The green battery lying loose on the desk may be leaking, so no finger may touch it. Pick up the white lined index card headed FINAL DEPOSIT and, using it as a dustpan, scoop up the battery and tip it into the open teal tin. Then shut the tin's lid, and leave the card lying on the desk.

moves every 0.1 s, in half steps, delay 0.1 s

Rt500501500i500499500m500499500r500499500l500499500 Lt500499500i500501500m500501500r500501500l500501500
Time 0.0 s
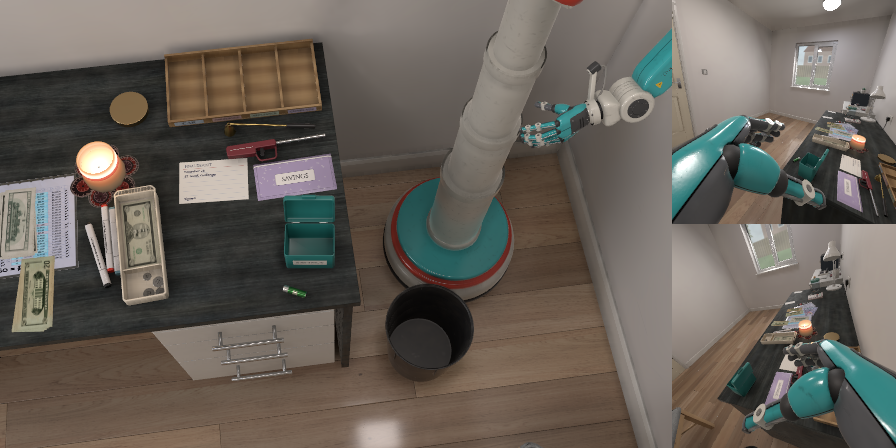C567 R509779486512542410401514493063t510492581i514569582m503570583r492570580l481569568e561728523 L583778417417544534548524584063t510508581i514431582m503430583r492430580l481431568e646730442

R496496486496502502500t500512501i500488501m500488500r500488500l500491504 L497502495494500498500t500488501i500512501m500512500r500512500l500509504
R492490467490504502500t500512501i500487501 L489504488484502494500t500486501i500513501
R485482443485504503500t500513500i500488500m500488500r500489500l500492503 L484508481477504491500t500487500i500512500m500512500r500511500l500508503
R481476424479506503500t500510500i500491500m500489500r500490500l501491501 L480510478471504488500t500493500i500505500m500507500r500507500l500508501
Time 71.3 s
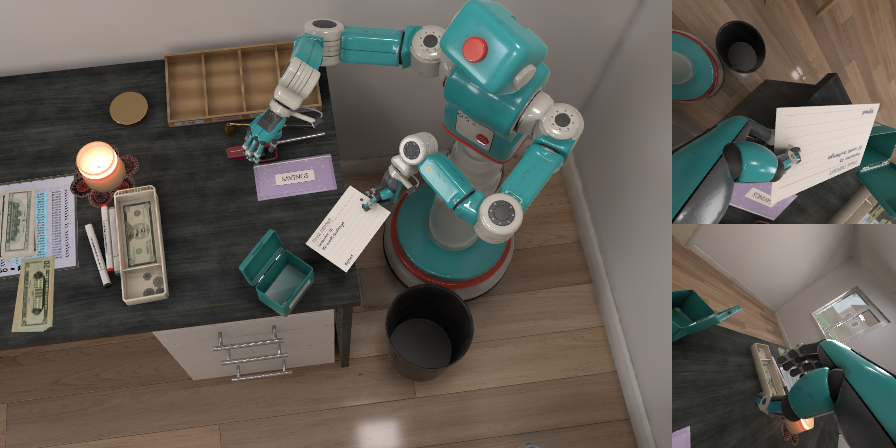C567 R465820422479595476438468429034t510509582i514553583m503554583r492554580l482554573e494821487 L515848407413521455473404508000t510472581i514467583m502469583r491472580l483470572e579826390

R565532427503486497500t501514497i500493499m500496499l499499498 L578532445503512500500
R560538423503486497500t500504499i500496499m500498499 L578534445504514498500t500470479i496524484r503506496
R553546419501486498500t500497501i501500500m500499500l499501498 L575534446503514497500
R539552420501486498500t499493501i500503500 L575534446501512498500
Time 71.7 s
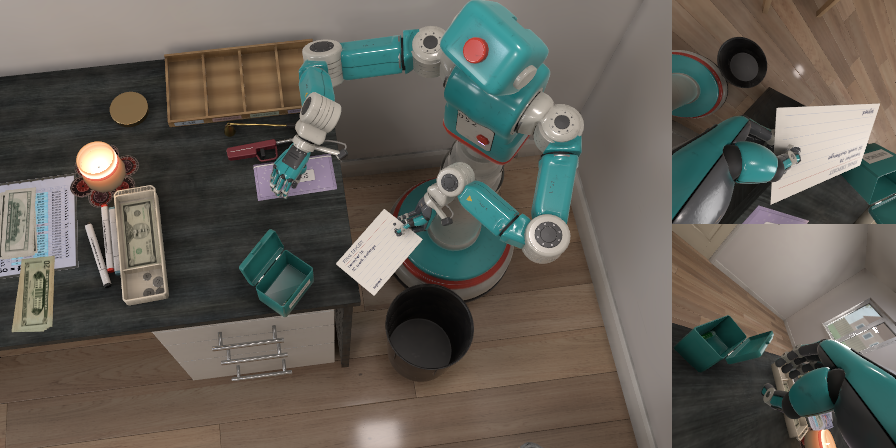C567 R477827407483595476445470422021t510518581i514548583m503550582r492551580l482550573e495824476 L532855396410522463473404508000t510472581i514467583m502469583r491472580l483470572e602829382

R525556424501488498500 L575534446503512500500
R516554435501490498500t500498500i500501500 L572530449503510500500
R510544448 L564526455503510500500
R507528467500496500500 L552522463503508500500
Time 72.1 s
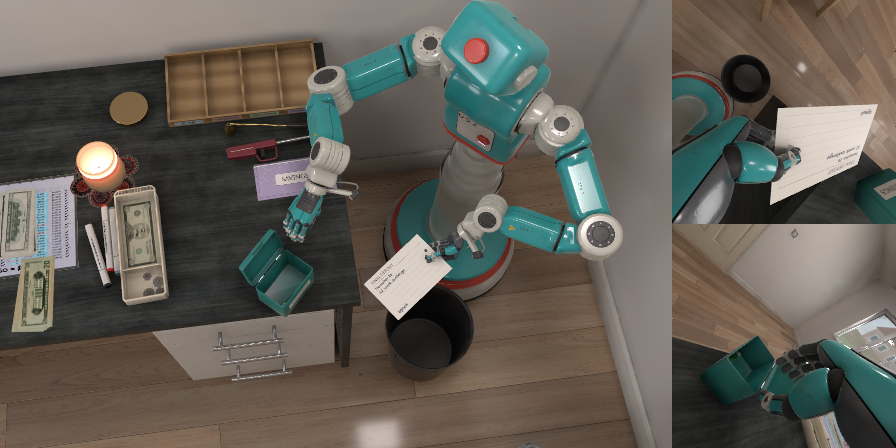C567 R484838389486596476452472417028t510512582i514550582m503550583r492551580l481552572e498829463 L547862384407524473473404508000t510473581i514468583m502469583r491472580l483470572e626828384

R503512487 L539516473501506498500
L524510484
hold
hold
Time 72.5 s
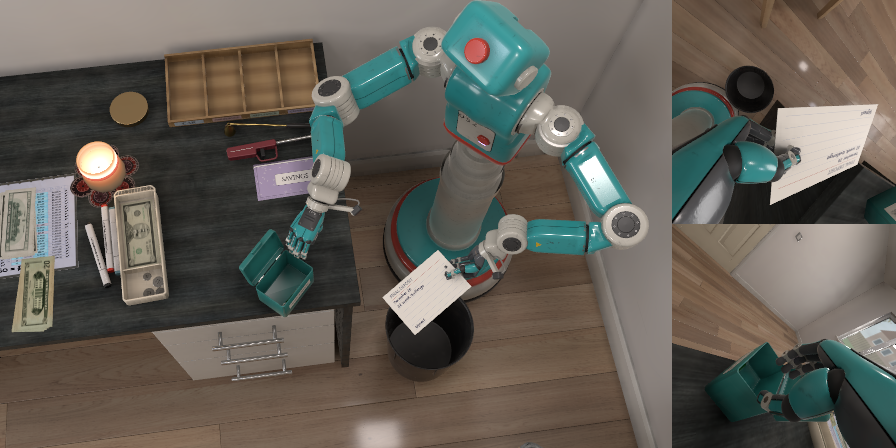C567 R485844383487596476454472415028t510512582i514550583m503550583r492551580l481552572e500830459 L558867376406525479473404508000t510473581i514468583m502469583r491472580l483470572e636826388

hold
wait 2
R499498504 L497498503
hold
hold
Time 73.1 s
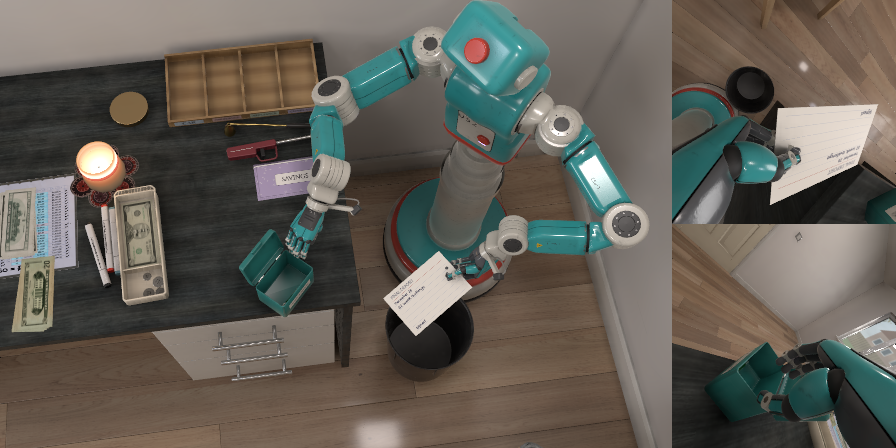C567 R485844383487596476454472415028t510512582i514550583m503550583r492551580l481552572e500830459 L558867376406525478473404508000t510473581i514468583m502469583r491472580l483470572e635826388

hold
R498516499
R497532495
R495538493 Li496524483
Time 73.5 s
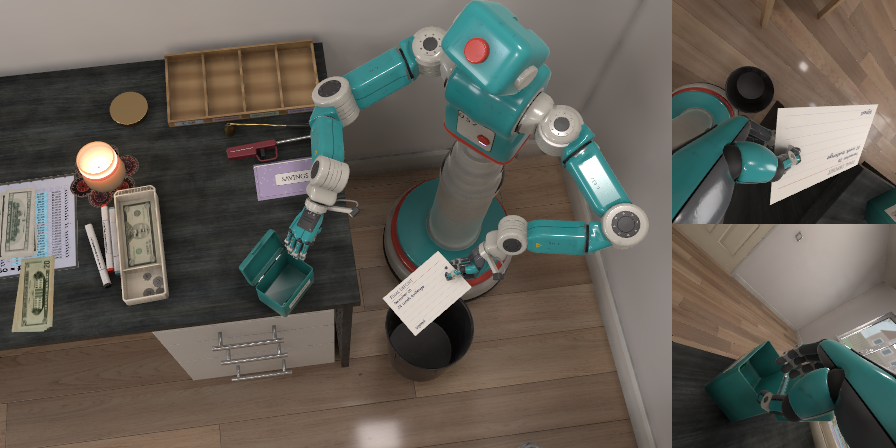C567 R485846383487596476454472415028t510512582i514550583m503550583r492551580l481552572e500831459 L558867376406525478473404508000t510473581i514468583m502469583r491472580l483470572e635826388

R497538495
R498538499
R500536500e505510497
R500532500
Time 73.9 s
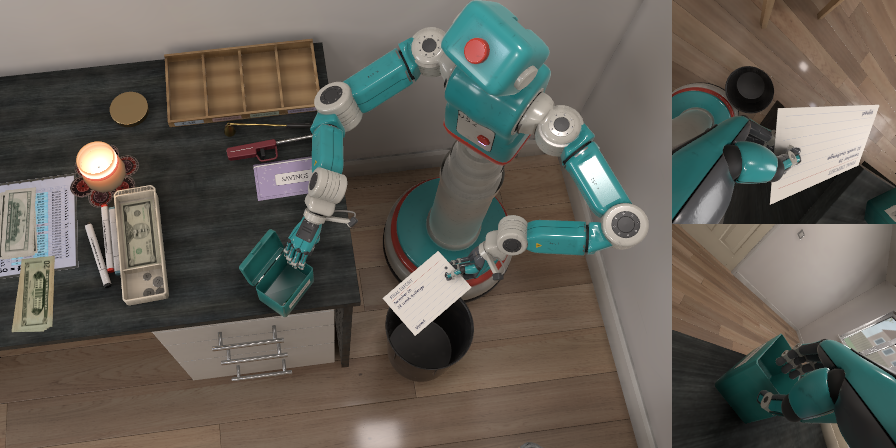C567 R484855381487596476454472415028t510512582i514550583m503550583r492551580l481552572e501834458 L558867376406525478473404508000t510473582i514468583m502469583r491472580l483470572e635827388

R499528502
R500516503
hold
hold
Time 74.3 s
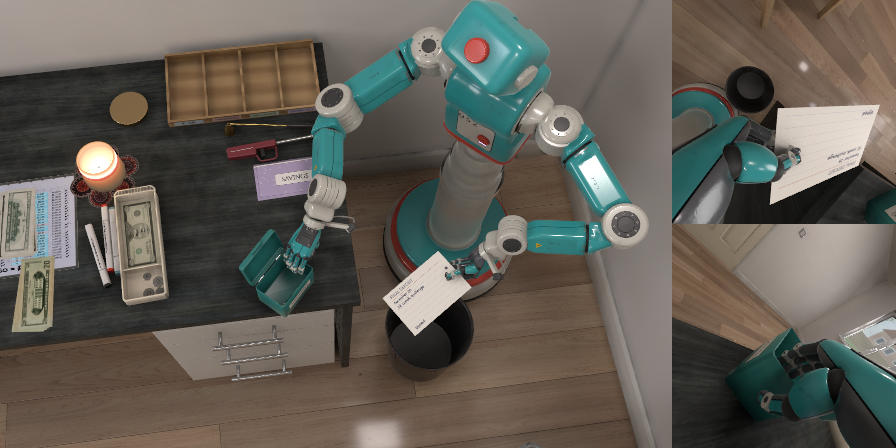C567 R484859381487596476454472415028t510512582i514550583m503550583r492551580l481552572e502836458 L558867376406525478473404508000t510473582i514468583m502469583r491472580l483470572e635826388

Rt500505500i500495500m500495500r500495500l500494500
hold
Rt500505500i500495500m500495500r500495500l500494500
Rt500504500i500495500m500495500r500495500l501495500
Rt500504500i500495500m500495500r500495500l501495500
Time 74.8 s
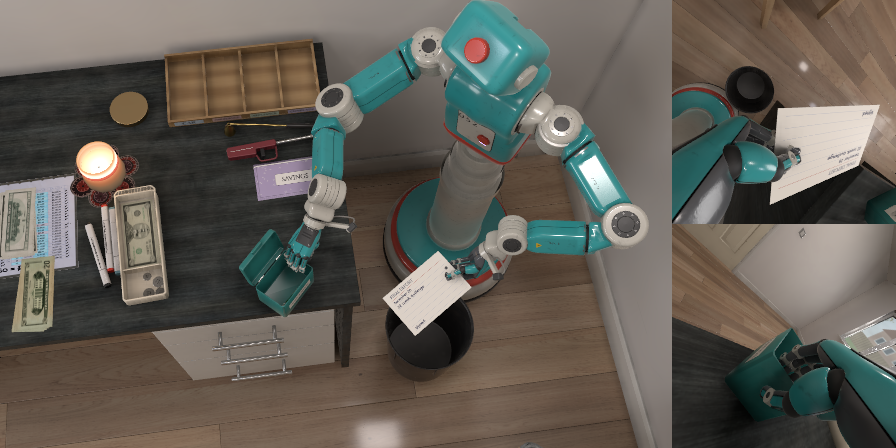C567 R484859381487596476454472415019t510516582i514546583m503545583r492546580l481546572e502836458 L558867376406525478473404508000t510473582i514468583m502469583r491472580l483470572e635826388

Rt500504500i500495500m500495500r500495500l500495500
Rt500504500i500495500m500495500r500495500l500495500
Rt500504500i500495500m500495500r500495500l500495500
Rt500505500i500495500m500495500r500495500l500495500
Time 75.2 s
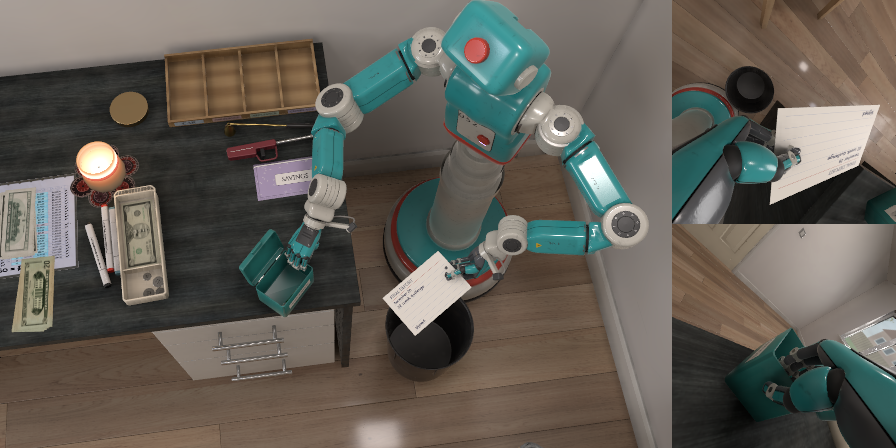C567 R484859381487596476454472415007t510521582i514539583m503538583r492539580l482539572e502836458 L558867376406525478473404508000t510473582i514468583m502469583r491472580l483470572e635826388

Rt500505500i500494500m500494500r500495500l500495500
Rt500505500i500495500r500495500
Ri500498499m500499499r500494500l501496500
Rt501513495i499493497m500497498r500495500l501496500
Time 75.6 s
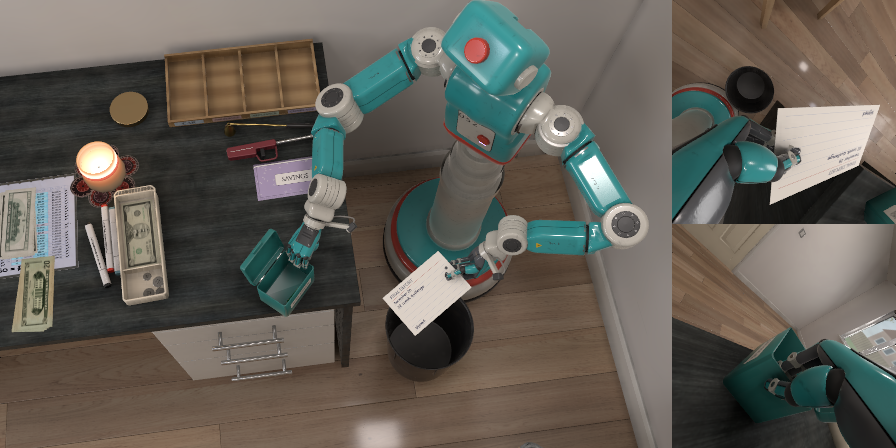C567 R484859381487596476454472415001t510524583i514535584m502534584r491534581l481534572e502836458 L558867376406525478473404508000t510473582i514468583m502469583r491472580l483470572e635826388

Rt503523488i499488494m501495496r501496498l501497500
Rt504528482i498485492m501492495r502494497
Rt503526483i500484491l501498499
Rt502524485i501481490m500491495r501497499
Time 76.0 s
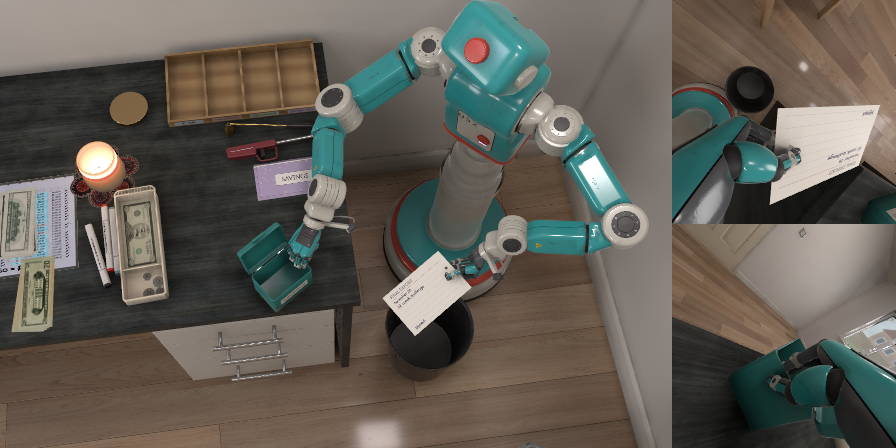C567 R484859381487596476454473415000t512528581i512536583m504533582r492530580l482531572e502836458 L558867376406525478473404508000t510473582i514468583m502469583r491472580l483470572e635826388

Rt500523486r500499499
Rm499492496
hold
hold
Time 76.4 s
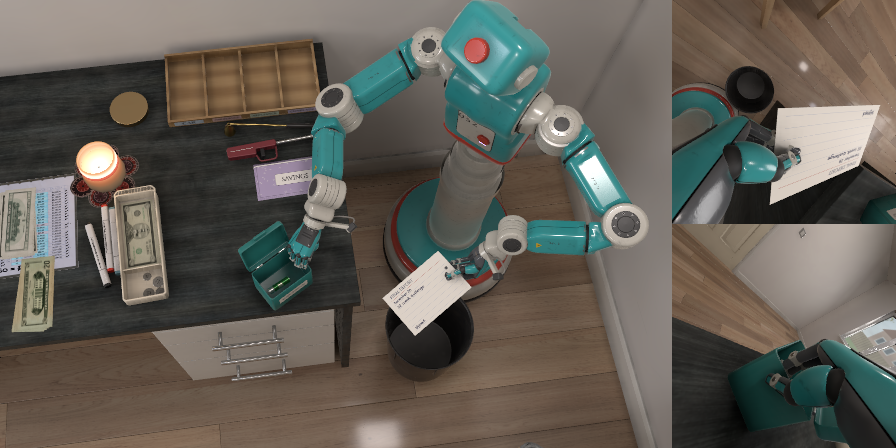C567 R484859381487596476454472415000t513528581i513536583m505533582r492529580l483530572e502836458 L558867376406525478473404508000t510473582i514468583m502469583r491472580l483470572e635826388

R507500504500506500500
R513498506500514500500t498524485
R518498507500518500500 Lt500469478i497524482r502505497
R518498507500520500500
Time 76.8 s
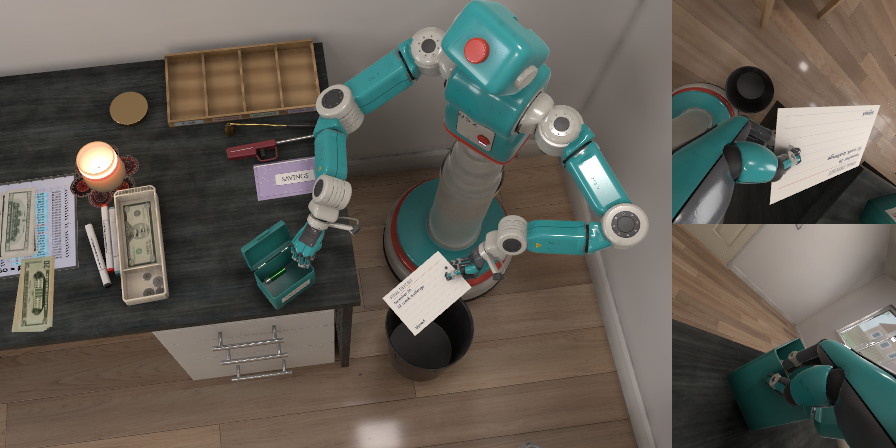C567 R485860381486596477450473418000t513528581i514535583m505533583r492529580l483530572e502837458 L558867376406525478473404508000t510473582i514468583m502469583r491472580l483470572e635826388

R518498507500522500500
R518498507499520502500 Lr500503498
R518498507499520502500 Li497525482r500502499
R516498509500520500500 Lr501503498
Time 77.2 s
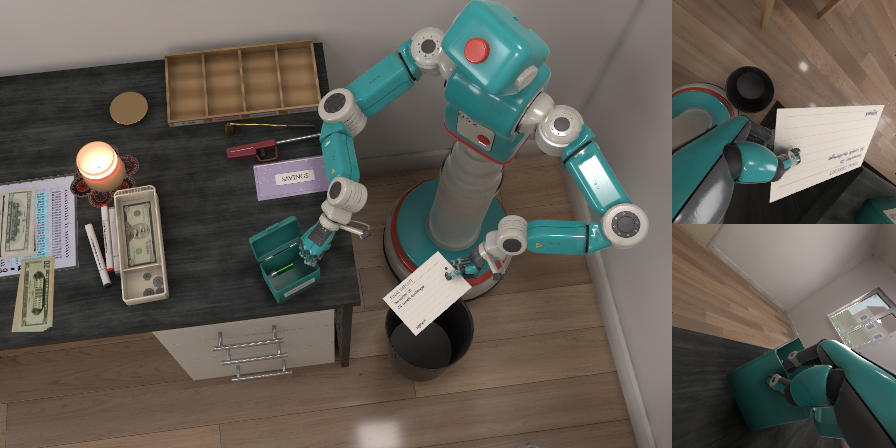C567 R489859382482596479437472427000t512527581i514535583m505533583r492530580l483530572e504838457 L558867376406525478473404508000t509473581i514468582m502469583r491470581l482470572e635826388

R518498507500520500500 Lm501505497r503507496
R518498507500520500500 Lt501470479r502506497l501501499
R518498507500520500500t498525485i498482491m498491495
R518500507500520500500 Lr503507496
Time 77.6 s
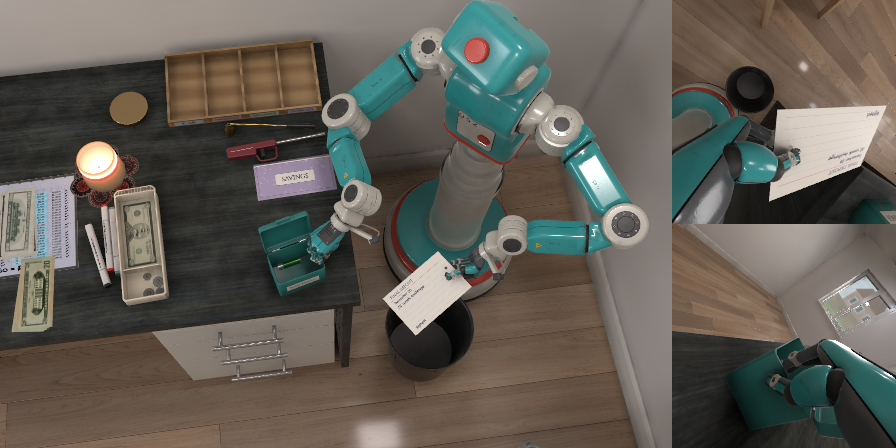C567 R492859383479596482427472438000t512527581i514535583m505533583r492530580l483530572e506839454 L558867376406525478473404508000t509473581i514468582m502469583r492470581l483470572e635826388

R516498509500520500500 Lr500503498l499500500
R516498509500520500500t498525485m500492495
R516498506500520500500i498483491m500493496 Lt502470479r501505497
R516498506500520500500
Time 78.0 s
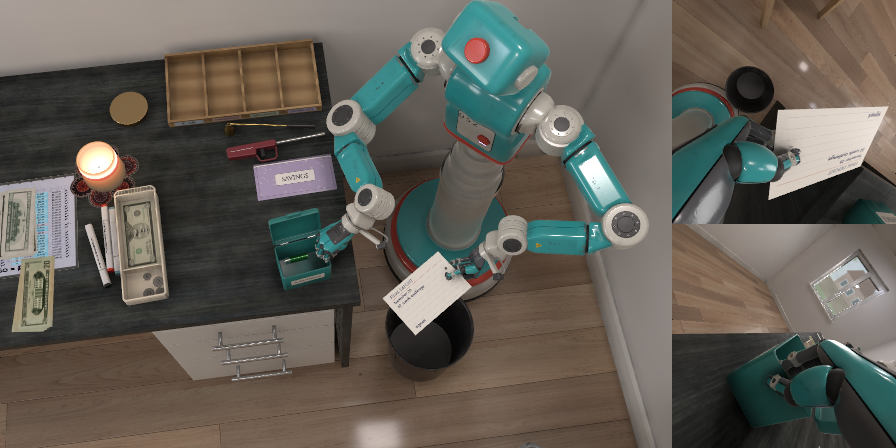C567 R495859384477596485419473448000t512527582i514535583m503532583r492530580l482530572e508840451 L558867376406525478473404508000t509473581i514468582m503469583r491470581l482470572e635826388

R515498507500518500500m502495497 Lr502507497
R512498508500514500500 Lr503508496
R506498505499508502500t498525485i498482490m501494497
Rm500492495
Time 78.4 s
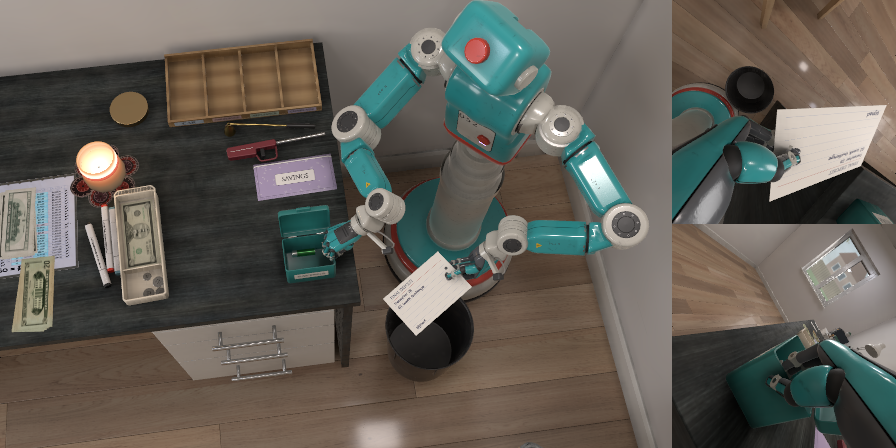C567 R498859385475596489413473460000t511527582i514535583m504533583r492530580l482530572e511841448 L558867376406525478473404508000t509473582i514468582m503469583r492471581l482470572e635826388

Lr500503498
Ri498483491m501494497 Lr499501499
Rt498520490i498487494m501496498r500498499
Rt499507497i499495498m501499499r500499500 Li497524483r501505497
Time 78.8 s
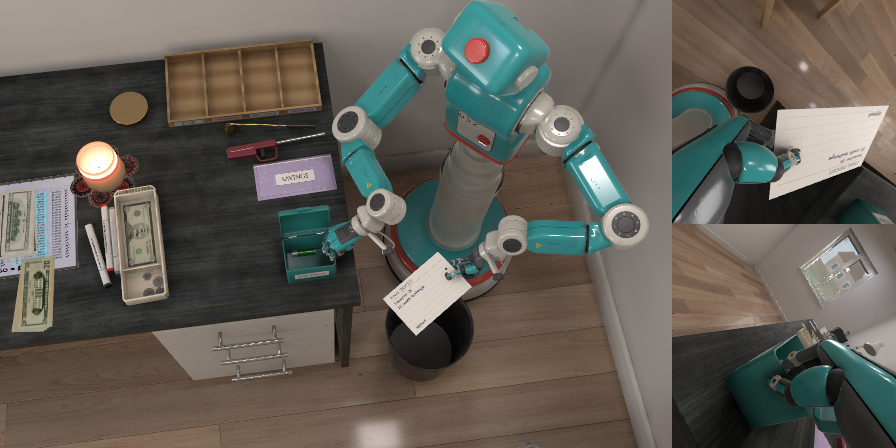C567 R498859385475596488413472460000t511527582i514535583m501532583r492531580l482530572e511841448 L558867376406525478473404508000t509473581i514468582m503468583r492469581l482469572e635826388

Rt500499500i500501500m500501500r500501500l500501500
Rt500497500i500503500m500503500r500504500l500503500
Rt500496500i500505500m499505500r500505500l499505500
Rt499489500i500511499m500512500r499514500l499515501
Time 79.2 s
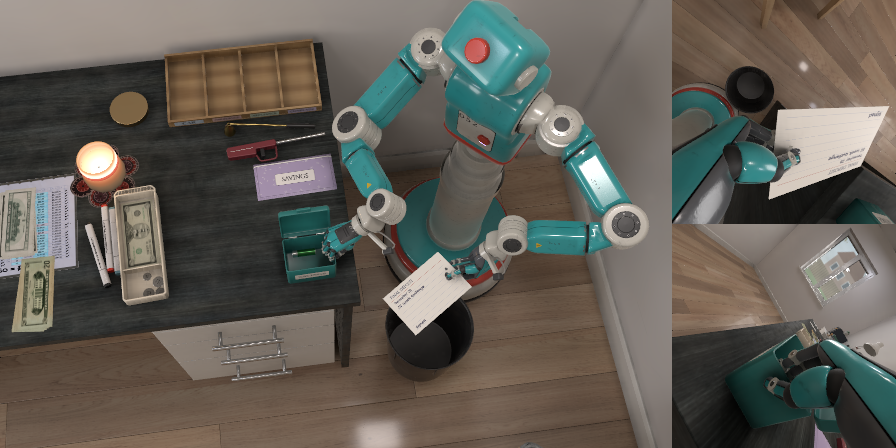C567 R498859385475596488413472460001t512525582i514537583m501534583r491532580l482531572e511841448 L558867376406525478473404508000t509473581i514468582m503468583r493470581l482469572e635826388

Ri500509499r500512500 Lr500504498l501501500
Rt499494500i500505500m501508500l500508500
Rt499499500m501503500r501504500l501505499
Lr501505497
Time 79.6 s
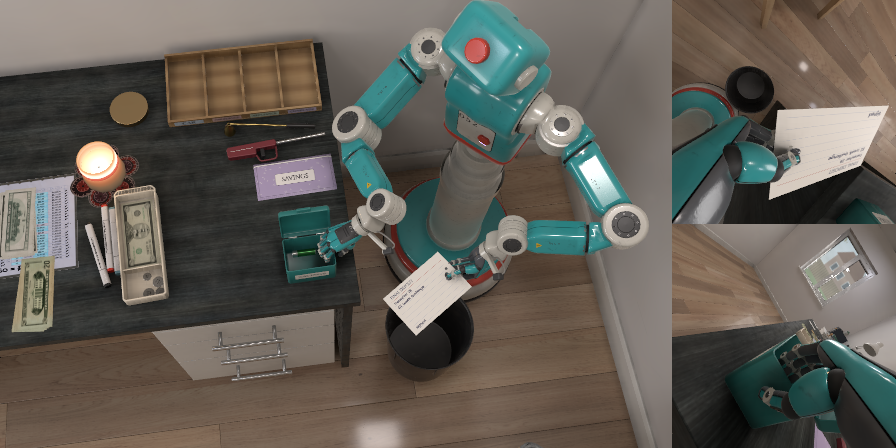C567 R498859385475596488413472460021t511515582i514546583m502545583r491545580l481545573e511841448 L558867376406525478473404508000t509473581i514468582m503468583r492470581l482470572e635826388

hold
Rl500501500
Lr502506497
hold
